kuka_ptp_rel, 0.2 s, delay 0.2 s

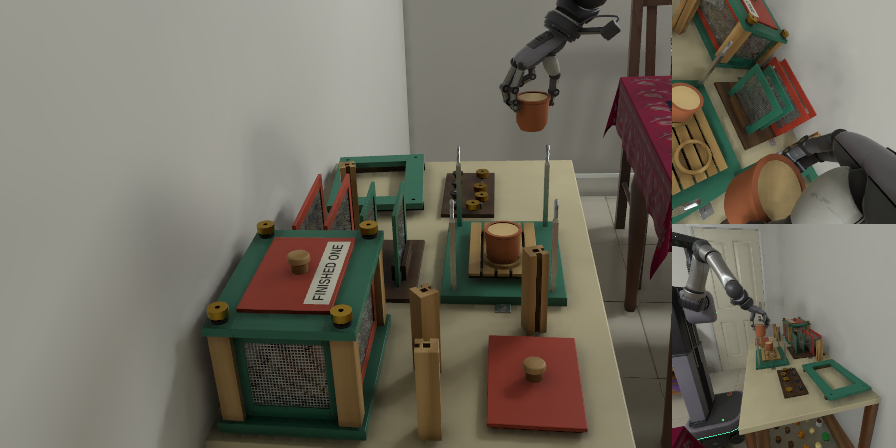R joints 155 15 -45 108 -116 46 68, 427 -386 239, 0 0 -100, 94 33 0, 49, tips 13 9 104, 20 71 105, 5 70 105, -8 35 47. Torso joints 780. Base. Camera 493 913 661, 20 -88 -44, -98 -18 -9

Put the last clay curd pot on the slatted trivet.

PTP_REL {A1 -3.79, A2 2.46, A3 6.54, A4 0.50, A5 6.51, A6 -6.50, A7 -5.54}
GRIP(33.8)
